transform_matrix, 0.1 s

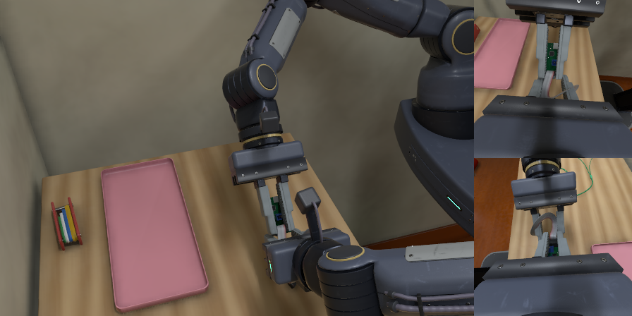R 550 105 122, 1 75 -66, 100 -1 0, 16. L 544 110 94, 2 -82 -57, -100 -1 -3, 34. Camera 748 563 675, -21 -73 -65, -96 28 0
right matrix: 0.004 1.000 0.011 0.550 0.662 -0.011 0.749 0.105 0.749 0.004 -0.662 0.122; gripper: 0.016
left matrix: -0.017 -1.000 0.022 0.544 -0.574 -0.008 -0.819 0.110 0.819 -0.027 -0.573 0.094; gripper: 0.034

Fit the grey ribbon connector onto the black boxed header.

right matrix: 0.005 1.000 0.010 0.550 0.664 -0.011 0.748 0.106 0.748 0.003 -0.664 0.122; gripper: 0.031
left matrix: -0.018 -1.000 0.024 0.545 -0.571 -0.009 -0.821 0.111 0.820 -0.028 -0.571 0.095; gripper: 0.000
